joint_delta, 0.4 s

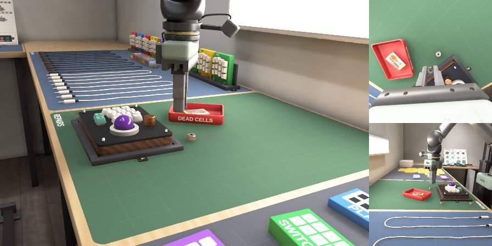R joints 101 45 44 99 -38 52 -95, 224 -503 61, 0 0 -100, -81 59 0, 15. Torso joints 482. Base. Camera -315 -247 235, 84 -42 -34, -43 -90 3

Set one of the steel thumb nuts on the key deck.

R630467603612448493158485 B500500500
